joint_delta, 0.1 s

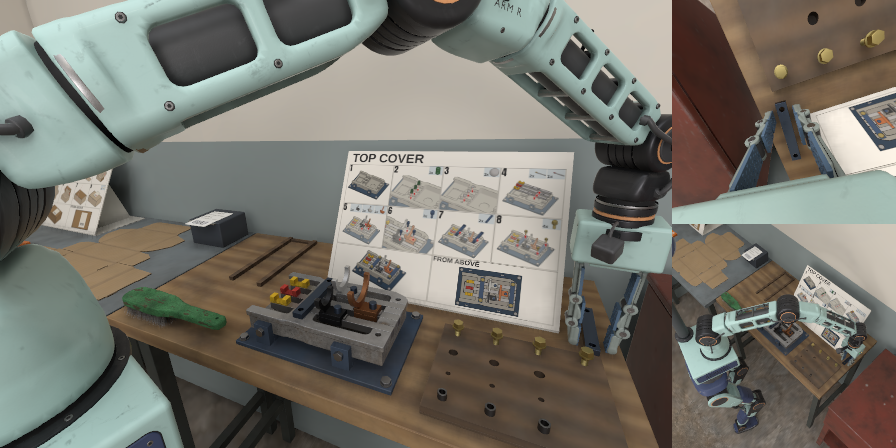R joints 24 65 -8 57 8 59 -43, 610 -299 9, -1 1 -100, -21 98 1, 32. Torso joints 383. Base. Camera 53 -311 360, 68 64 -34, 67 -74 -6

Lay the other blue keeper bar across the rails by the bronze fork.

R500500500500500500500475 B500500500
